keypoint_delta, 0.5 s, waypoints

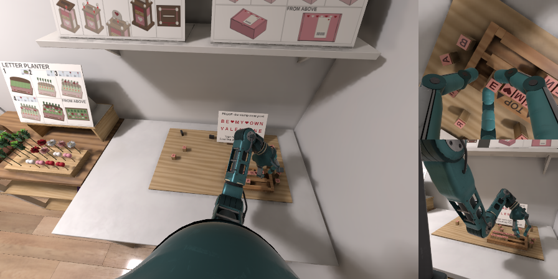R 254 660 361, 22 97 -12, -97 23 7, 25, tips 0 -25 153, 16 9 153, -16 9 153. Base. Camera 725, 0 76 64, 100 0 0

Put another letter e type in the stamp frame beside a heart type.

R497506489486504516513498515i495497498m506497497 B500500500
